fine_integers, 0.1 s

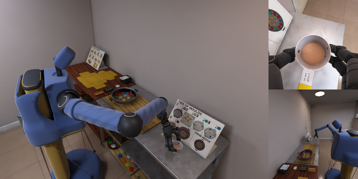R 723 -668 109, 25 -51 -82, -90 -44 -1, 71, tips 0 -49 177, 15 46 178, -15 43 178. Base. Camera 60 -1252 1093, 39 76 -52, 90 -44 2
72288,-66763,10890,23116,-14526,7315,7068,0,-4873,17666,1517,4554,17793,-1517,4337,17776,0,0,0

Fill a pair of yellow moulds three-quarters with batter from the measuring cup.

72041,-62691,13383,23767,-13741,7498,5605,0,-3894,17578,1517,3740,17706,-1517,3620,17691,5,-3,-4
